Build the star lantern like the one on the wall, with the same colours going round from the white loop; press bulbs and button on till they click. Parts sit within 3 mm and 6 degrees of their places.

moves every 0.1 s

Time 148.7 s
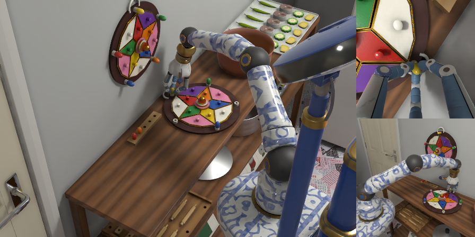C543 R491828648475597499417480552011t500488645i513506645m488507645e556750587

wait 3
R500499500t500515492i481490488m519489488
Rt500501500i499500500m501500500
R500499500t500499500i501500500m499500500
R500498500t500499500i501501500m499501500
R500492500t500499499i501501499m499501499
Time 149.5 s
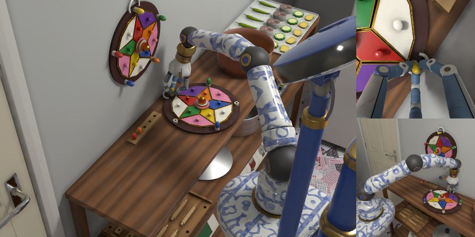C543 R491828648475597499417479552016t500485646i515507646m486508646e556750587

R500484498t500498499i502501499m499501499
R497477486500501500500t500497499m498502500
R494475471500503500500t500496500i502502500m497502500
R488481456501506500500t500496501i502502501m497501501
R481489445501509500500t500497501e502462469
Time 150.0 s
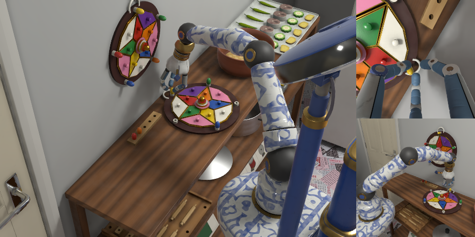C543 R488817637475597502420478556022t500482645i517509645m484510646e558737579

R476495440501512500500t500497501i501502501e495467467
R473499440502513499500i501501501e488472465
R470501442502512499500m499501500
R468501445501512500500
R470502452501510500500
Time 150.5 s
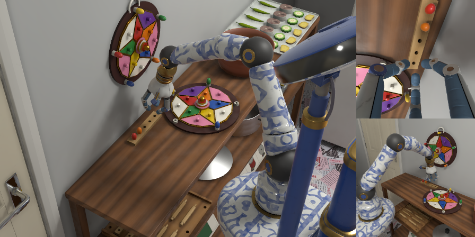C543 R473816606477597511435476572026t500479646i519510647m482511646e551723560

R472504459501507500500
R478504471500505500500
R487502484
R494501494
R498501498500500500500
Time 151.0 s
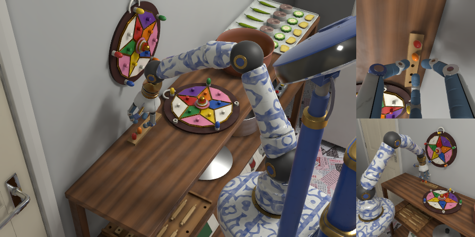C543 R463818593478597513440476577027t500479646i519510647m482511646e544722554

R500500500
hold
hold
hold
R497511502
R495522504
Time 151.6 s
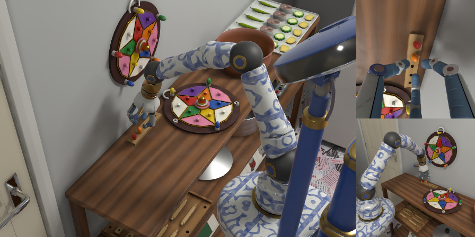C543 R463818593478596514441475577027t500479646i519510647m482511646e543723555

R494524504
R496519503
R497514502
R498510501t500502500i497499500m502499500
R499505501t500504500i495498500m504498500
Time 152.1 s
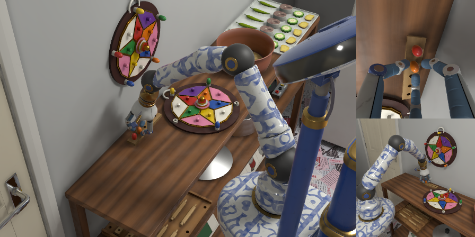C543 R460829594478597513440476577026t500479646i518510647m482511646e539728558

R500502501t500504500
R500501500t500504500i495497500m504497500
Rt500504500i495497500m504497500
Rt500504500m504497500
Rt500501500i498499499m501499500
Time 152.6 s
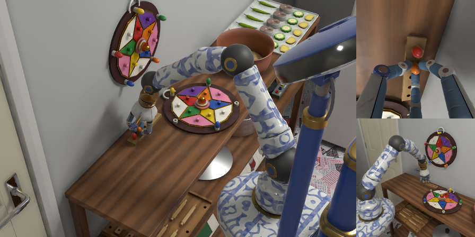C543 R460830595478597513440475577015t500484647i513508648m486508647e538728559

Rt500504498i494496496m506497497
Rt500508496i488493493m511494494
R500499500t500511494i486491491m514492491
R500493500i487492492m513493492
R501484501t500510495
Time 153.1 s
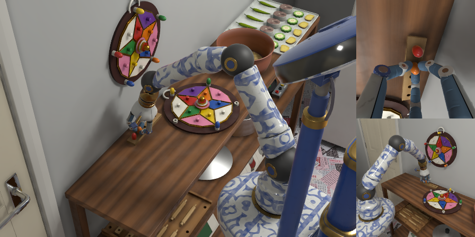C543 R460829594478597513440476577012t500485646i511507646m487507646e539727558

R507471503
R516463507500500499500
R533466514
R548477521499500499500
R557488524498500498500e536487498
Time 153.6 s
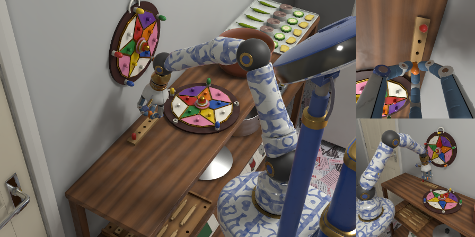C543 R474814600478597513440476577012t500485646i511507646m487507646e551720554

R560496526
R561499526499500498500
R560500525499500498500
R560500525499500497500
R560500526498500497500
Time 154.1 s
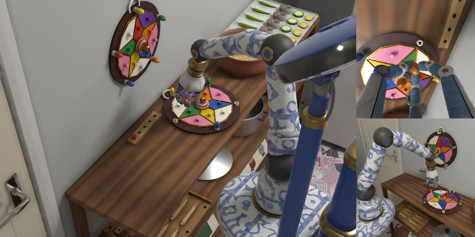C543 R507813614482598511439480577012t500485646i511507646m487507646e567715552

R559500526
R560501526499500498500
R560504525499500498500
R557508524499500498500e522506511
R551515521
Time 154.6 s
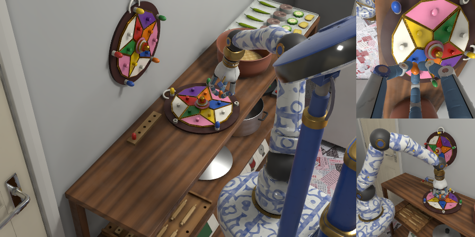C543 R539814627484598509439483577012t500485646i511507646m487507646e578716556

R542519518500500498500
R528517512
R516512507
R507506503i489492493
hold
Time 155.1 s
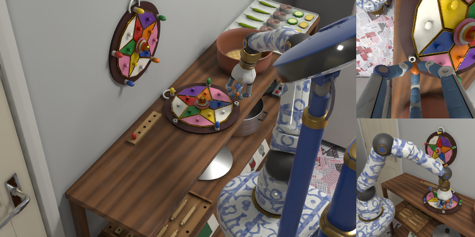C543 R553822633486599508438485577012t500485646i511507646m487507646e584720561

hold
hold
R500506499501500500500
R500512498502500500500
R500511499
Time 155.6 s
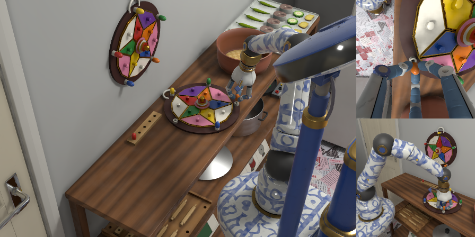C543 R553825633486599510438483577012t500485646i512507646m488507646e583720561

R500507500
R500505500
R500504499
hold
hold
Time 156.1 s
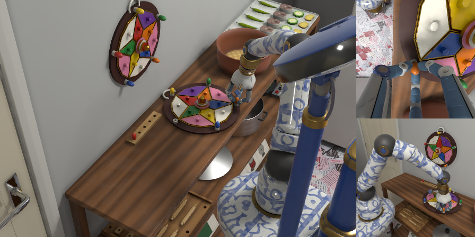C543 R553827633486598510438483577012t500485646i512507646m488507646e584721562

hold
R500502500t500517490i479487486m521488486
R500505500t500527483i469481474m531482474
R500507500t500529480i467480470m534481470
R500509500t500528481
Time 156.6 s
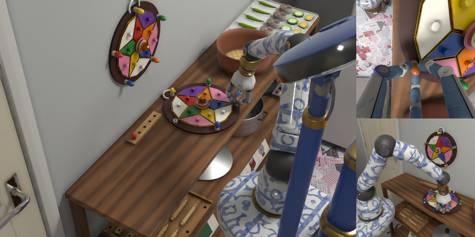C543 R553829633486598511438483577010t500487645i511507645m488507645e584721563

R500511500
R500514500t500526483i466480470m533480471
hold
R500512500
R500507500
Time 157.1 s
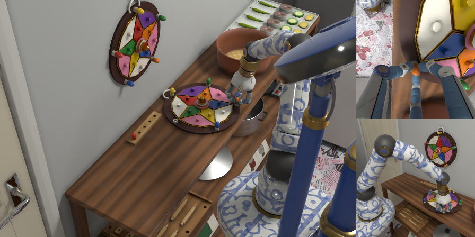C543 R553829633486598511438482577010t500488644i510508645m488508645e584721563

R500501500
R500498500
R500496500
hold
hold
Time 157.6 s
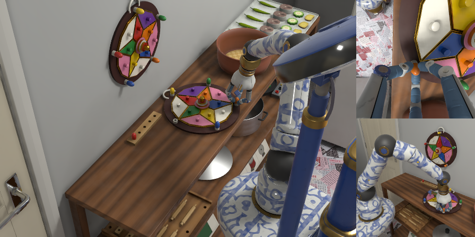C543 R553828633486599510438483577010t500487645i511507645m488507645e583721563

hold
R500499500t500521487i473484479m527484480
R500501500t500507497i490494495m510494495
Rt500499500i500500501m500501500
R500498500t500499500i501501500m499501500
R500492500t500499499i501501499m499501499
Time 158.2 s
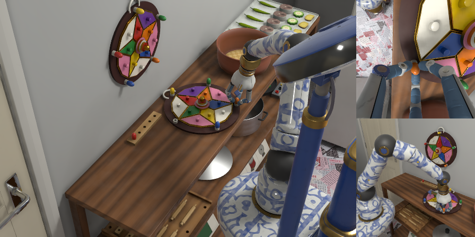C543 R553828633486598510438483577015t500484645i513508647m486508646e583721563

R498483499t500502499i499499499m502499499
R487475493t500499499i501501499m499501499
R474474487500499499500t500497500i505502500m497502500
R459481480500498499500t500495501i506503501m496502501
R447489474500498500500m496502501
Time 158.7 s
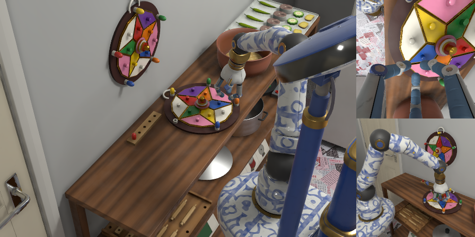C543 R542817628487599511437483576020t500482645i515509645m484509645e578716555

R442496471499497500500t500497501m497501501e482496493
R441499470499497500500e482499497
R442500472500497500500t500498501i501500500
R441500471500496500500t500499501
R442500472500496500500
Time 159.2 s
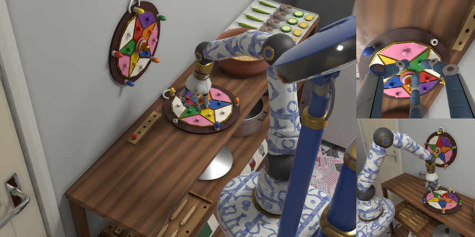C543 R507816611487599510432484572026t500479646i518511646m482510646e567716553

R442500472500496500500
R441500471499496500500
R442500472500497500500
R442501472500497500500
R442502471500497500500
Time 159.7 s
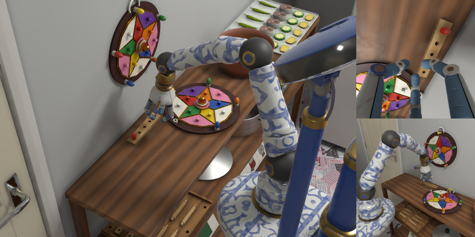C543 R476816595487599508428485568026t500479647i518511646m482510646e551720555

R447503474500497501500e470515506
R455504478500498501500
R469504485
R481503490500499501500
R492501496
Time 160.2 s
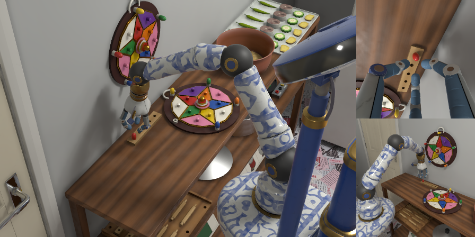C543 R457818586487599508426485566026t500479647i518511646m482510646e538727557

hold
hold
R500500500500500500500
R500500500
R500502500
R499511501
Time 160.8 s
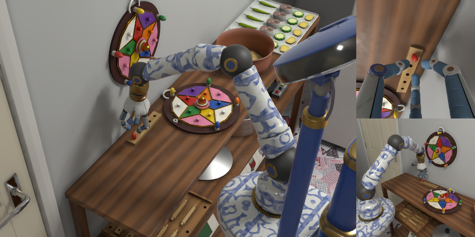C543 R457819586487599508426485566026t500479647i518511646m482510646e537727557

R498521502
R497524502
R497520501
R498514500
R499510501t500503500i498499500m502499500
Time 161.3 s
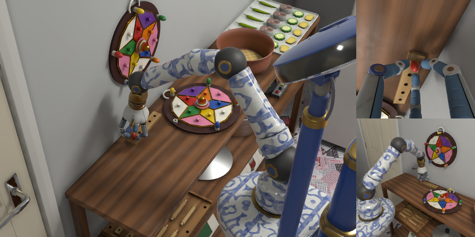C543 R456829587487599508426485566026t500479647i518511646m482510646e533731559

R500506501t500505500i496498500m503498500
R500503500t500505500
Rt500505500i496498500m504498500
Rt500505500i496498500m504498500
Rt500505500i496498500
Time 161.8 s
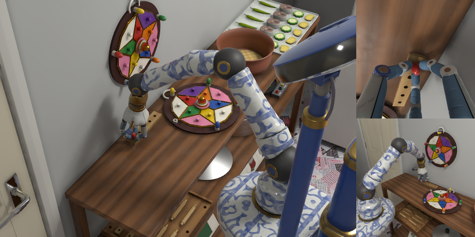C543 R456831587487599508426485566016t500485647i514509647m486508646e533732560

Rt500501500i499499500m501500500
Rt500504498i494496497m505497497
Rt500508495i489493493m511493493
Rt500511494i486491491m513492492
Ri487492492
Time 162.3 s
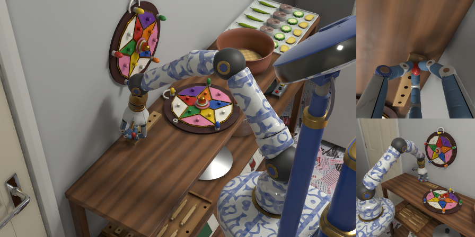C543 R456831587487599508426485566012t500487646i513507646m487507646e533732560

R500496500t500510495i488493493
R500489500m512493494
R505478501
R514467502
R529465508500500499500
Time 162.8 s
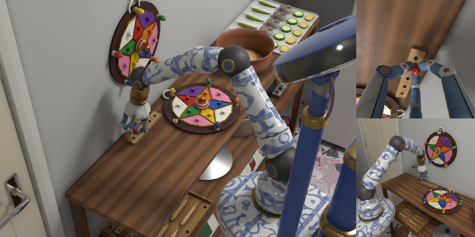C543 R458822588486599508426484566012t500487646i512507646m487507646e537728557

R544471517499500498500
R554483526498500498500e536484500
R556495531498500497500e533491504
R552508532498500497500
R542518530
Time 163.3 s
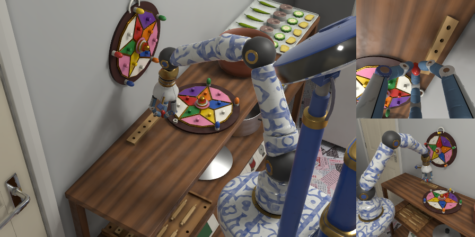C543 R485815601490599506426488566012t500487646i512507646m487507646e554720557

R529521524499500498500
R517517517
R508510509
hold
hold
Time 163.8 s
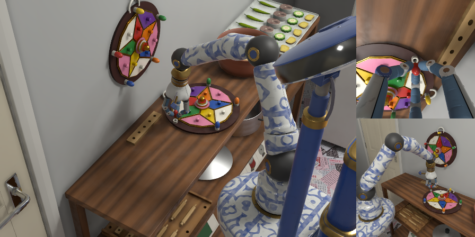C543 R494823608491600505425490566012t500487646i512507646m487507646e556723562

hold
R500506501501500500500
R500512501502500500500
R500511500
R500507500
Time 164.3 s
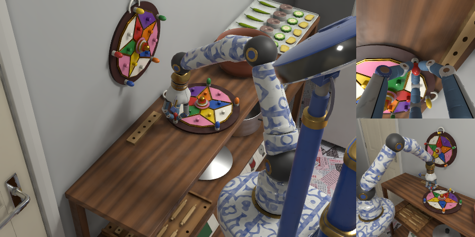C543 R494826609492599507425489566012t500487646i512507646m487507646e555723562

R500504500
R500504500
hold
hold
R500500500
hold
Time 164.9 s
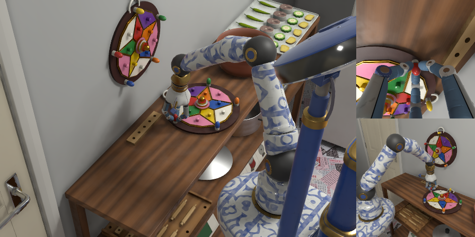C543 R494828609492599507425489566012t500487646i512507646m487508646e555724563

Rt500513493i484491490m515490490
R500502500t500522486i473485480m526484480
R500504500t500528481i466481471m533480471
R500507500t500528480
R500509500t500527481
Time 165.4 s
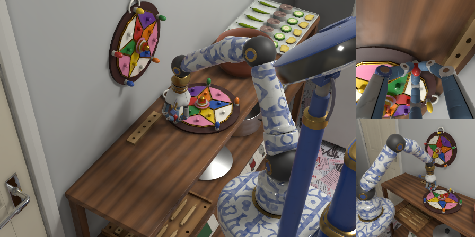C543 R494829609491599507425489566010t500488645i511508645m488507645e555724563

R500512500
R500514501i467480471m533481472
R500514501
R500513501
R500508501
R500502501
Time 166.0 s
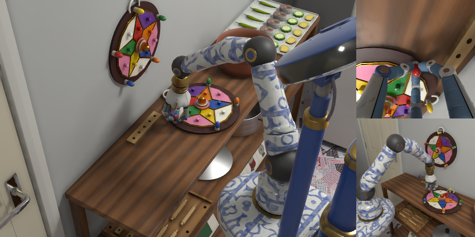C543 R494829608491599507425489566010t500489644i511508645m488507644e554724563

R500499501
R500497500
R500497500
hold
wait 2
R500499500t500515492i481489488m519489488
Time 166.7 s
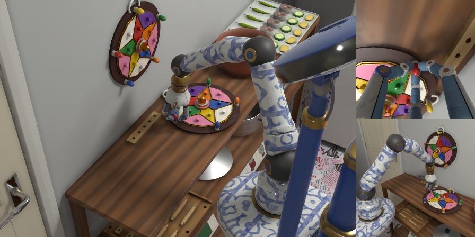C543 R494829609492599507425489566010t500488645i511507645m488507645e555724563

R500501500t500501500i499500500m501500500
Rt500499500i501500500m499500500
R501499500t500499500i501501500m499501500
R501491500t500499499i501501499m499501499
R501480500t500502499i498499499m502499499
R505464497t500495499i503502499m496502499
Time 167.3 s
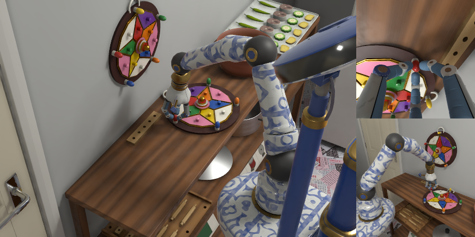C543 R494825609491599507425489566015t500486645i514509645m486508645e556723561

R513455492t500488501i510505501m490506501
R532461480t500481501i516508501m484509501
R548473471t500482501i516508501m485509501
R552478469t500488501m490506501
R546479472
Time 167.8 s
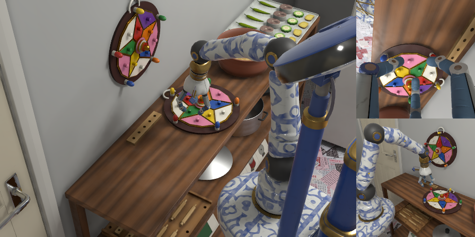C543 R512806598491599508426488566053t500465646i530517646m470517646e567710539

R532483481
R518488489
R508494495
R503498498
R501500500500500500500
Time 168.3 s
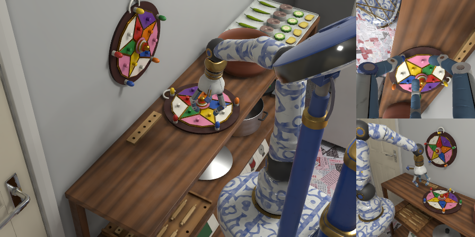C543 R521801592491599507425489566057t500463647i532518646m468518647e569707526

hold
hold
hold
hold
hold
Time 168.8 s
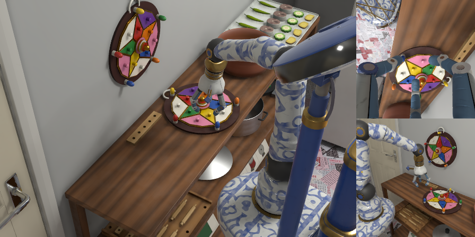C543 R521801592491599507425489566057t500463647i532518646m468518647e569707526

hold
hold
hold
hold
hold
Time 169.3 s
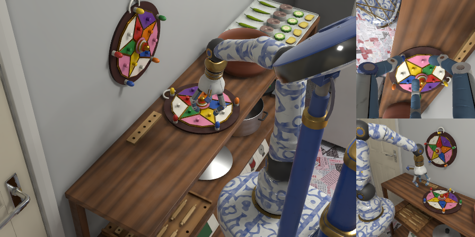C543 R521801592491599507425489566057t500463647i532518646m468518647e569707526

done
